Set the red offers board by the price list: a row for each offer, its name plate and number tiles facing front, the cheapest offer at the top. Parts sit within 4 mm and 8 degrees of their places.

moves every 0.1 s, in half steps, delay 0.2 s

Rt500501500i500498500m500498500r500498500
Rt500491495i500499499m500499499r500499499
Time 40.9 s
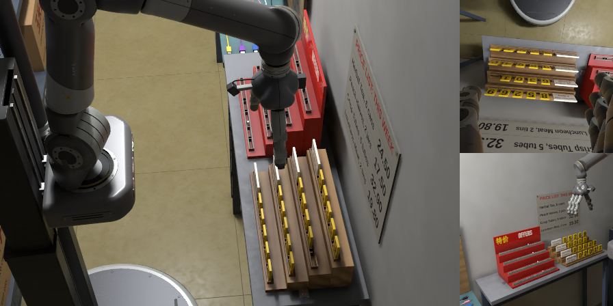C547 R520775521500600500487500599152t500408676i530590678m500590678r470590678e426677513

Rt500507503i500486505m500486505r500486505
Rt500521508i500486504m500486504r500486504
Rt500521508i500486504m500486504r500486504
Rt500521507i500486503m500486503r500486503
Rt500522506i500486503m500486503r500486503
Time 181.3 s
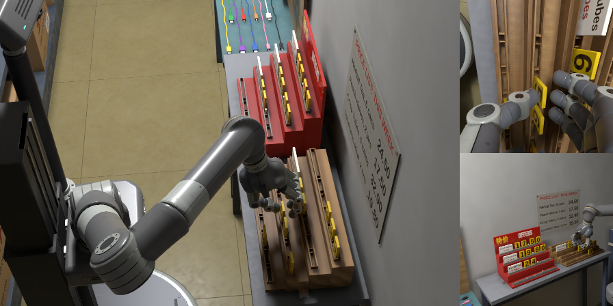C547 R524843520531595503594469509015t500492674i530531678m500530679r470531678e444784438

R500502500
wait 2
R500500500t500509495m500497501
hold
Rt500508495m500497501
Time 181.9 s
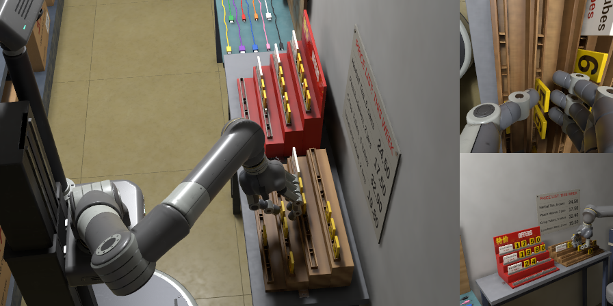C547 R524844520531595503594469509014t500493674i530531678m500530679r470531678e444784438

Rm500497501
Rm500496500
Rm500496500
Rm500495499
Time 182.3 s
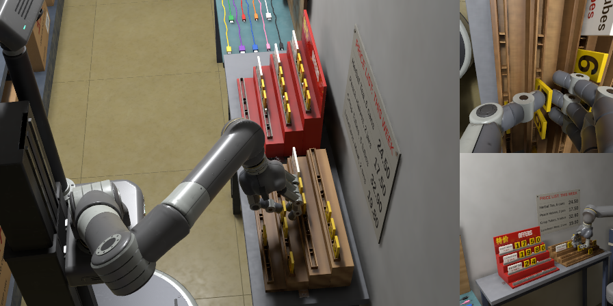C547 R524844520531595503594469509003t500500669i530531678m500527680r470531678e444784438

Rm500495500
hold
Rt500499501
hold
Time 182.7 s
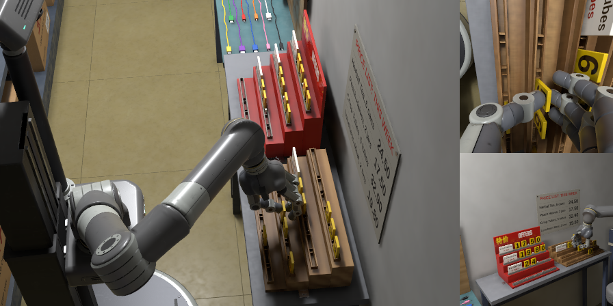C547 R524844520531595503594469509001t500500669i530531678m500524680r470531678e444784438

hold
R500490500
R500476500
R498458504
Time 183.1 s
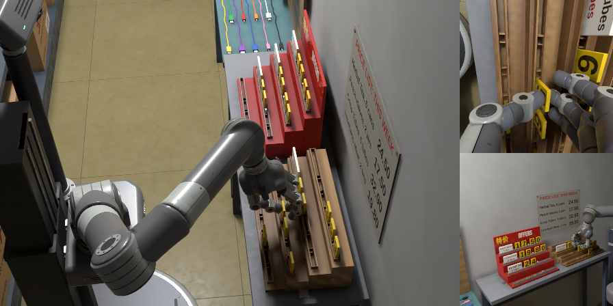C547 R524843520531595503594469509001t500499670i530531678m500524681r470531678e444784438

R499446514
R497450541e520472530
R494462572e540470542
R494478588e546470550
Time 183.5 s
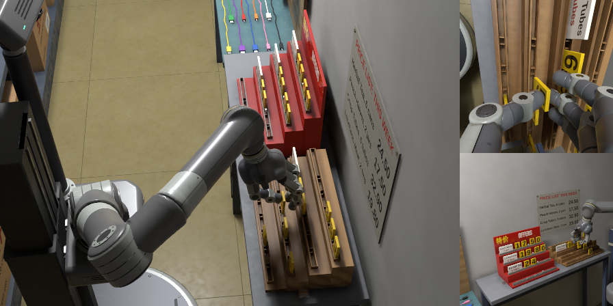C547 R523833524531595503594469509001t500499670i530531678m500524681r470531678e444778442

R492490592e549474553
R489496591e548478556
R491496590e547478557
R492496592e545480561
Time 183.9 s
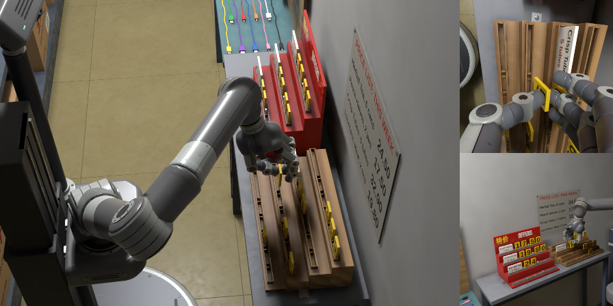C547 R522830544531595502595469509001t500499670i530531678m500524681r470531678e455772455

R491498593e543480566
R491498593502500499500e540482568
R492496592e537484571
R492498592e533486572
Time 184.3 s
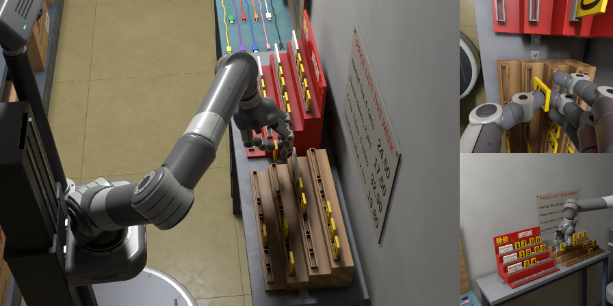C547 R520829565531595502595469509001t500499670i530531678m500524681r470531678e465767470

R492498592e529488574
R491496590e528492575
R491498590e526494577
R491504584e524498574
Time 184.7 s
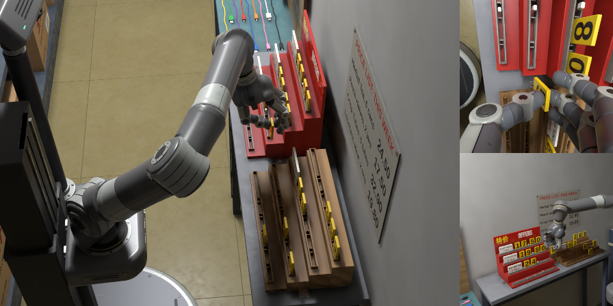C547 R517828588531595502595469509001t500499670i530531678m500524681r470531678e472764488

R492510576e521504563
R495518553e518508545
R497524531e516510523
R499522511e512510506
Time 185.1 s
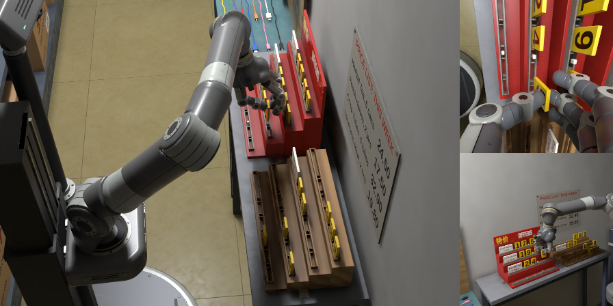C547 R516831602531595502595469509001t500499670i530531678m500524681r470531678e476764503

R500516503
R502508499502500499500
R502502499
hold
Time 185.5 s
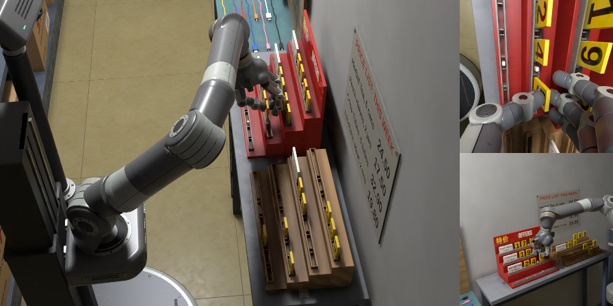C547 R516834603532595503594468509001t500499670i530531678m500524681r470531678e478765504

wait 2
R502504499499498498500
R502508499
R500514500
R500518500
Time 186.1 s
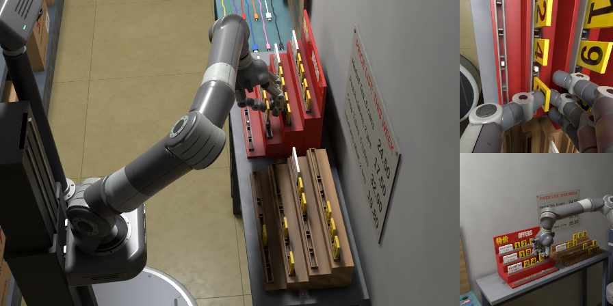C547 R516835603532595503594467510001t500499670i530531678m500524681r470531678e478766504

R500516500
R500510500
hold
hold
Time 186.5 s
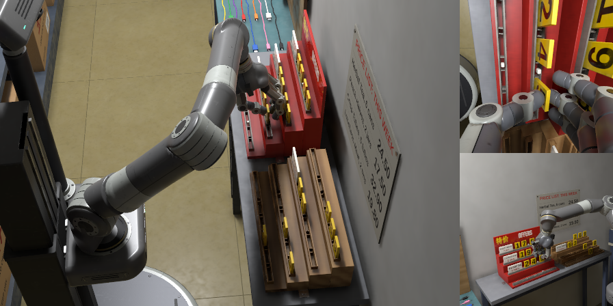C547 R516838603533595503594467510001t500499670i530531678m500524681r470531678e479766504

hold
Rt500488506m500505500
Rm500504500
Rt500488505
Rt500495502m500503499
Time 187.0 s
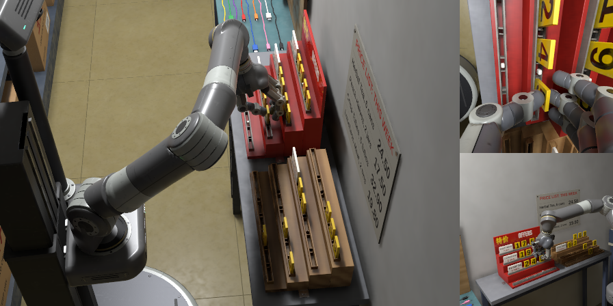C547 R516839603533595503594467510007t500495673i530531678m500525681r470531678e479766504

Rt500501499m500503499
Rt500503499m500503499
Rt500504498m500503499
hold
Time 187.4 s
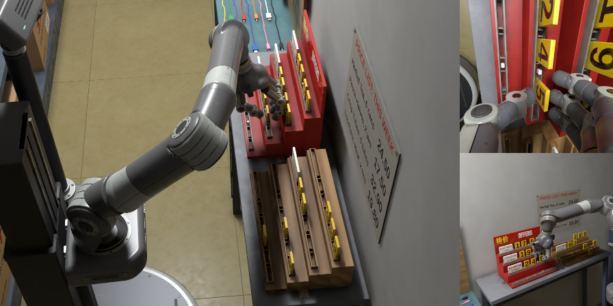C547 R516839603533595503594467510017t500488675i530531678m500529680r470531678e479766504

Rm500501499
Rm500500499
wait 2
R499484498
R499468496
R499460483e486490483
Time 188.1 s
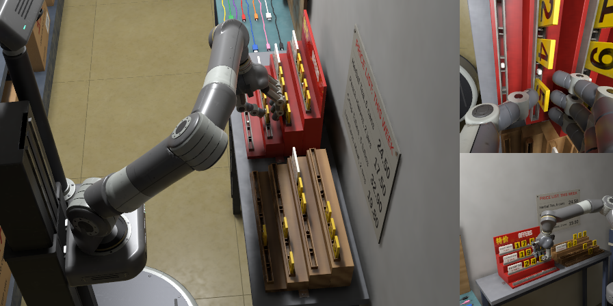C547 R516838603532595503594467510016t500491674i530531678m500530678r470531678e478766504

R499462464
R498476437
R496492416e474498421
R497502404e475508412
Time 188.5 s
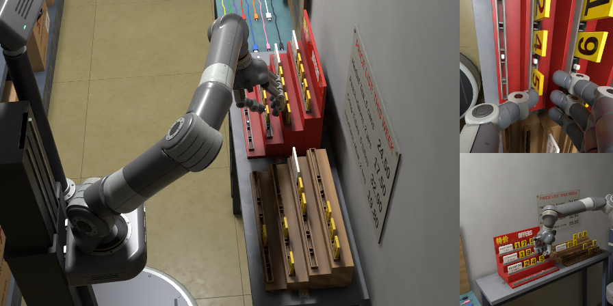C547 R516830597533594503594467510016t500491674i530531678m500530678r470531678e474763496

R497508404e470510413
R495510406e467514416
R495510406500502503500e467518418
R497512404e463520419
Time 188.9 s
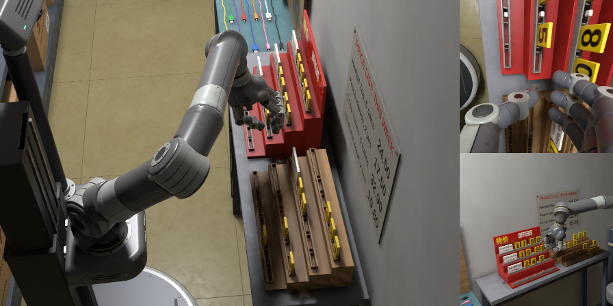C547 R515831574533594504594467510016t500491674i530531678m500530678r470531678e467766476

R497512404e458522423
R495512406e455526426
R495512406e452528431
R495512406e447528435
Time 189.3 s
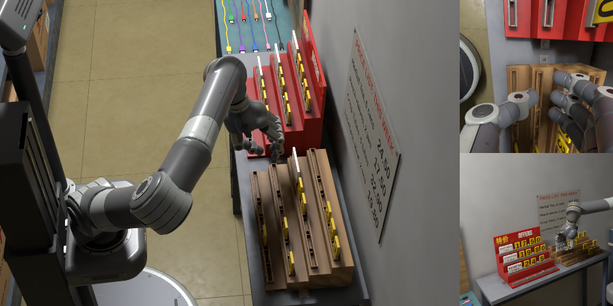C547 R514833555532595504594467509016t500491674i530531678m500530678r470531678e458772457

R495512406e442528439
R497512407e440530443
R497512407497500503500e439530447
R497514407
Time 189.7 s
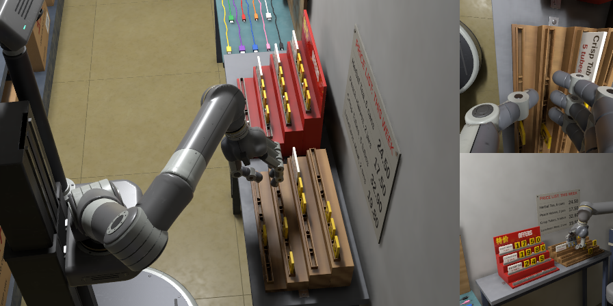C547 R513836534532595504594468509016t500491674i530531678m500530678r470531678e445779442

R495518409
R496524416
R497528430
R499534457e475528479
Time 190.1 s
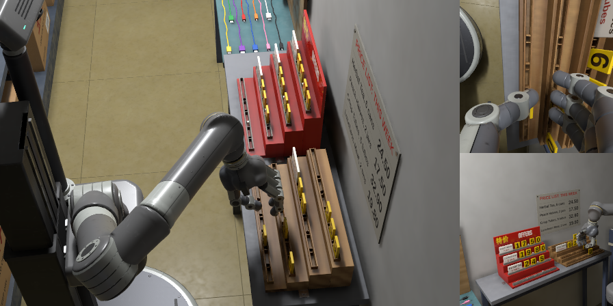C547 R512839514531595503594468509016t500491674i530531678m500530678r470531678e430786432

R499538483
R501534494
R500524500
R500516500
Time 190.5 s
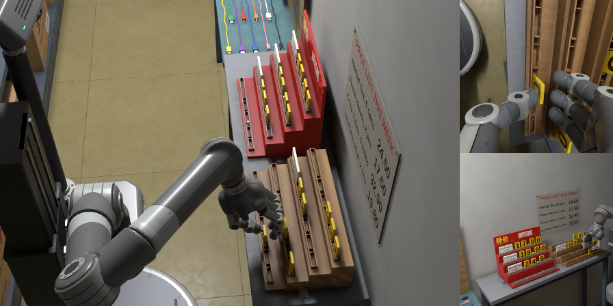C547 R512847506531595503595469509016t500491674i530531678m500530678r470531678e427791429

R500510500501500502500
hold
hold
hold
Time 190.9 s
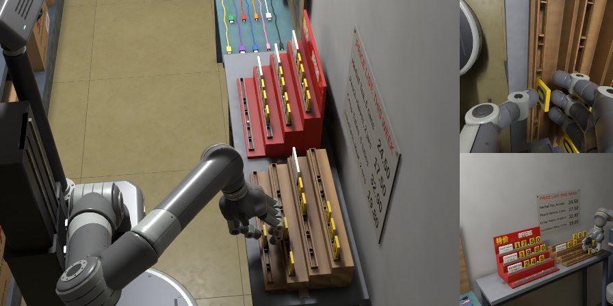C547 R512850505531595503595469509016t500491674i530531678m500530678r470531678e427792428

Rt500510495m500497501
hold
Rm500497501
Rm500497501
Rm500497501
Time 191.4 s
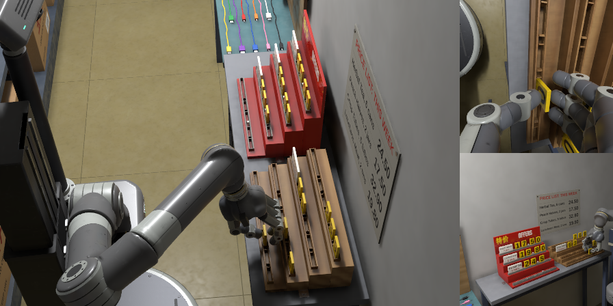C547 R512850505531595503595469509007t500498670i530531678m500528679r470531678e427792428

Rm500496500
Rm500495500
Rm500495500
Rt500499500
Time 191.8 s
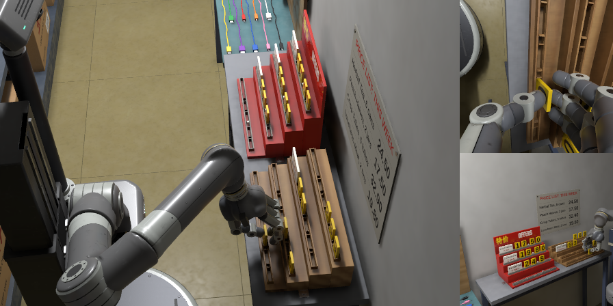C547 R512850505531595503595469509002t500500669i530531678m500526680r470531678e427792428

hold
Rt500499501
hold
R500498500
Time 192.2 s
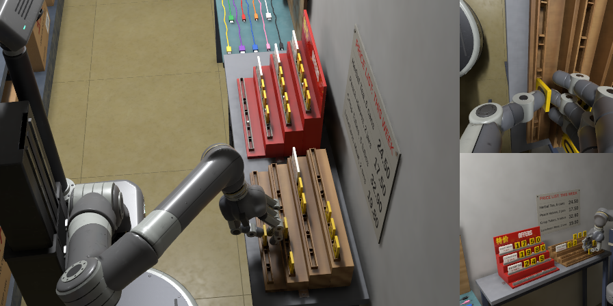C547 R512850505531595503595469509001t500499669i530531678m500524681r470531678e427792428

R500488500
R500476503
R501464514
R503456529
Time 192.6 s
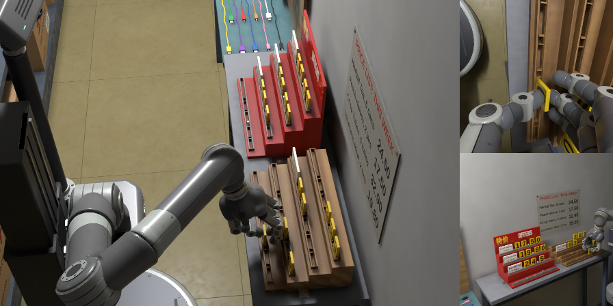C547 R512848505530595503595469509002t500498670i530531678m500524681r470531678e427791429

R504460556
R505466579e560466536
R506474590e568468542
R506476590500500497500e565466548
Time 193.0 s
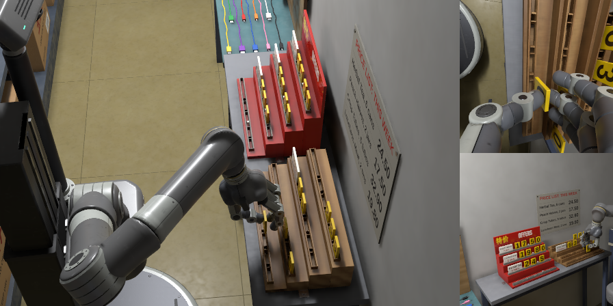C547 R513840515530595503595469509002t500498670i530531678m500523681r470531678e435784435

R505480591e563466552
R505482591e561468556
R506484590e558470561
R505482589e552470564
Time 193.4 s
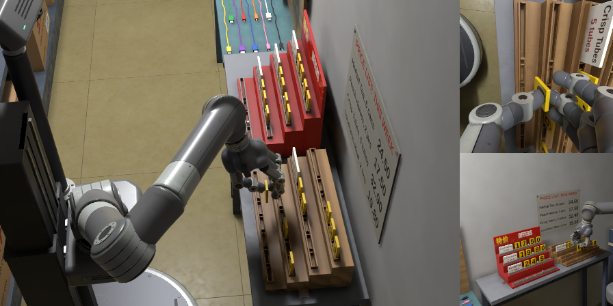C547 R514834538531595502594469509002t500498670i530531678m500523681r470531678e449775447

R505482591e548472569
R505484591502500499500e545474571
R505484591e541476572
R505484591e536478576
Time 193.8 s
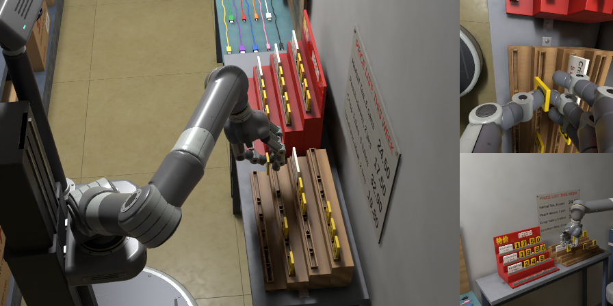C547 R515831556531595502595469509002t500498670i530531678m500523681r470531678e461768464

R505488591e535480577
R505492591e532484577
R504502584e531492573
R505512573e529500561
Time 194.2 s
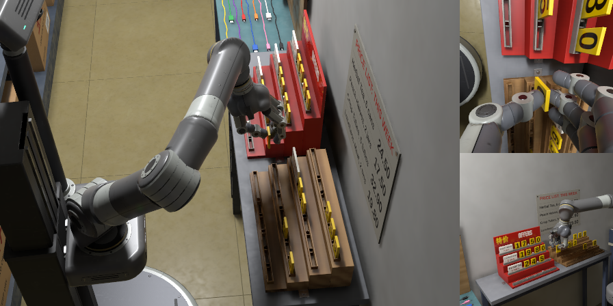C547 R516828576531595502595469509002t500498670i530531678m500523681r470531678e468763482

R505522550e524506539
R501528527e518510519
R500524510e513510503
R501516502502500499500e507508496
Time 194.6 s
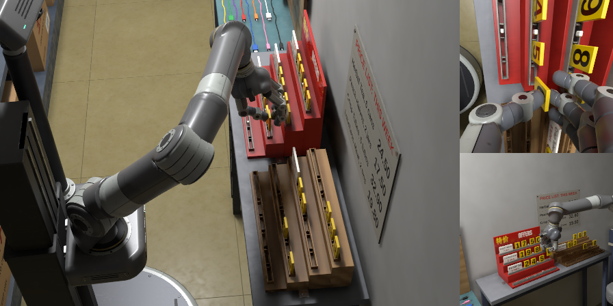C547 R517832591531595502594468509002t500498670i530531678m500523681r470531678e474764493

R500508500
hold
hold
R502508499
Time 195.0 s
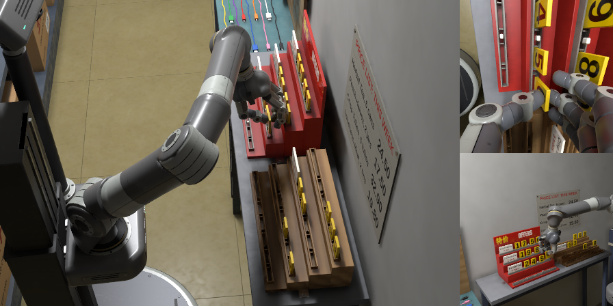C547 R517834591532595503594468508002t500498670i530531678m500523681r470531678e475765493

R502518499500498500500
R499520498
R499518498
hold
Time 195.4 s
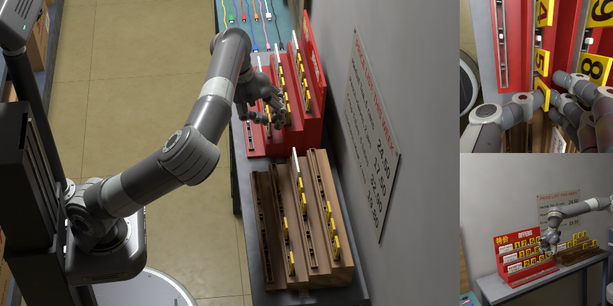C547 R517837591532595503594468509002t500498670i530531678m500523681r470531678e475766492

hold
R500500500
hold
hold
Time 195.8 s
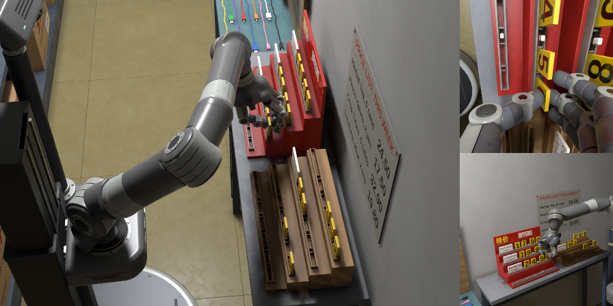C547 R517839591532595503594468509002t500498670i530531678m500523681r470531678e476766492

hold
Rt500488505m500505500
Rm500504500
Rt500488505
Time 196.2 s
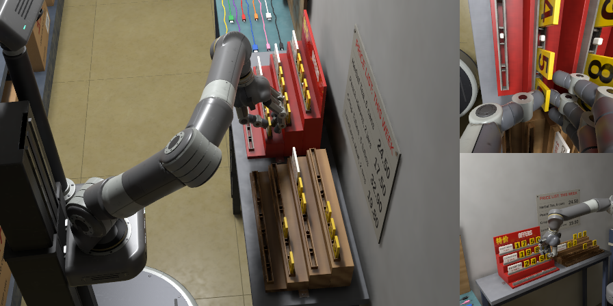C547 R517839591532595503594468509003t500497671i530531678m500524681r470531678e476766492

Rt500496502m500503499
Rt500501500m500503499
Rt500504499m500503499
Rm500503499
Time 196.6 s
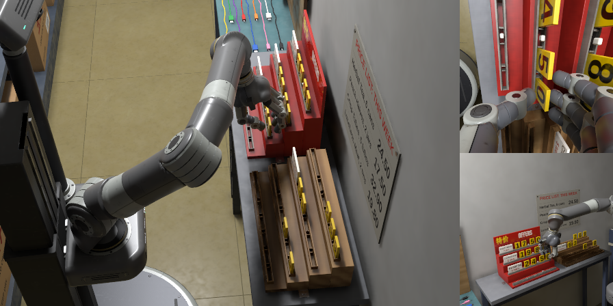C547 R517839591532595503594468509017t500488675i530531678m500528680r470531678e476766492

hold
Rm500501499
Rt500501499m500500499
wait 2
R500484500
R500466500
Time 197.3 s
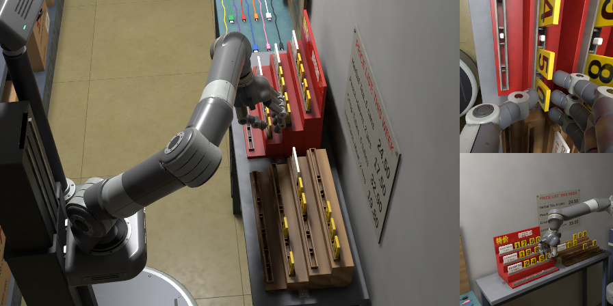C547 R517839591532595503594468509016t500491674i530531678m500530678r470531678e476766492

R500450497e484486500
R502440493e480484498
R511436476e474482487
R519440456e473486473
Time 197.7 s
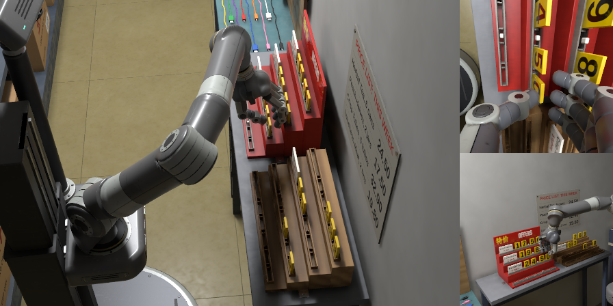C547 R517830591532595503594468509015t500492674i530531678m500530678r470531678e472763492

R528460439e477496459
R533482429e481504451
R535500423e484510446
R534510421498502501500e485514447
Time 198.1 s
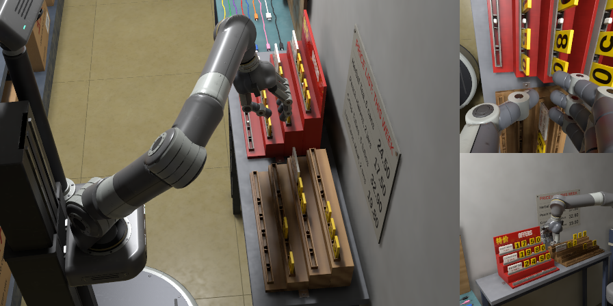C547 R522819580532595504594468509015t500492674i530531678m500530678r470531678e467762483

R533518424e488518450
R533528429
R529540438
R521548450498500501500
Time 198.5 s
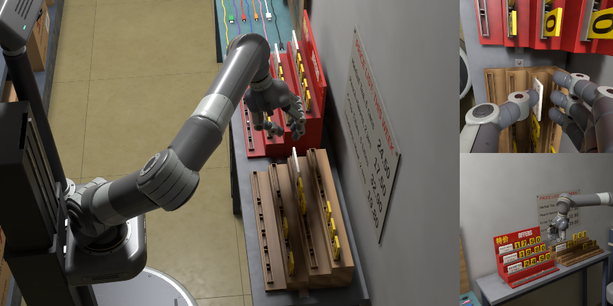C547 R530822563532595503594468509015t500492674i530531678m500530678r470531678e464766471

R513548471
R505544491500500500500e511520486
R502534499e512518490
R499526498
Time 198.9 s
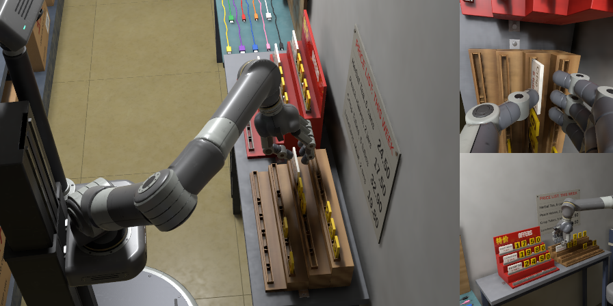C547 R534832554531595503595469509015t500492674i530531678m500530678r470531678e465771465

R498514501
R498508501
R500504500
hold
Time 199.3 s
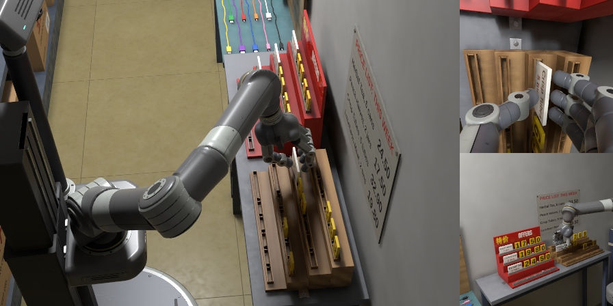C547 R534837554531595503595469509015t500492674i530531678m500530678r470531678e466772464

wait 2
Rt500509495m500497501
hold
Rm500497501
Rm500497501
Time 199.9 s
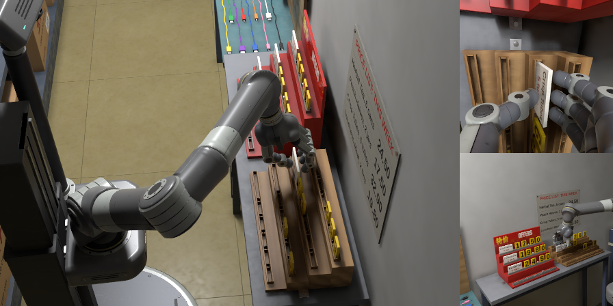C547 R534838554531595503595469509011t500495672i530531678m500530679r470531678e466773464

Rt500502499m500497501
Rm500496501
Rm500495500
Rm500495499
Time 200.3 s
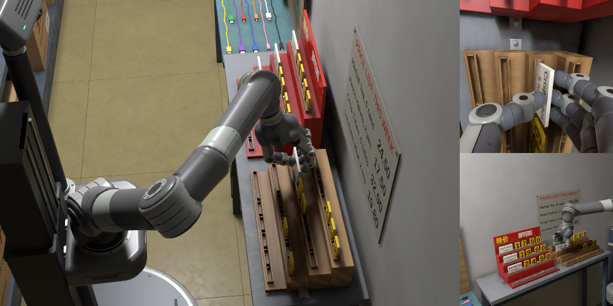C547 R534838554531595503595469509003t500500669i530531678m500526680r470531678e466773464

Rm500494499
Rt500500501m500494499
hold
Rt500500501
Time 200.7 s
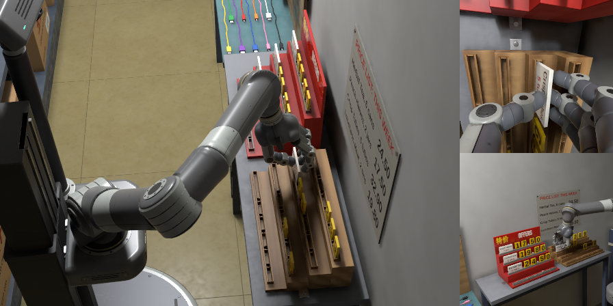C547 R534838554531595503595469509000t500500669i530531678m500524680r470531678e466773464

R500498500
R500490500t500501500
R500476500
R500458500
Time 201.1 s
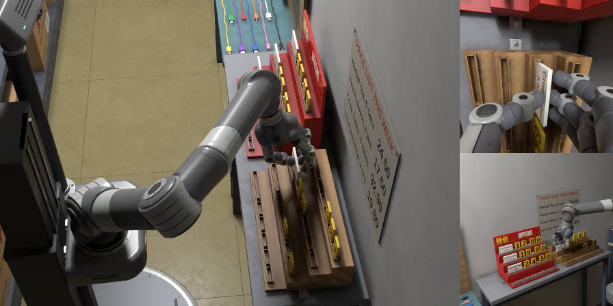C547 R534837554531595503595469509001t500499670i530531678m500523680r470531678e466772464

R500442503
R493430516e489474524
R486426537e496472537
R478444562e505472550
